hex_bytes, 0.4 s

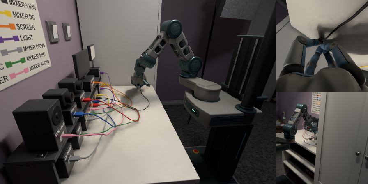R 2 395 1043, -6 75 66, -100 -6 -2, 17, tips 0 -26 156, 6 0 157, 0 11 160, -6 0 158. Base. Camera 430, 0 40 92, 100 -1 0

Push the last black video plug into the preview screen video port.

76D810768800800800FBB80072D8B28FB80096E8008FE9806FF800976800800800
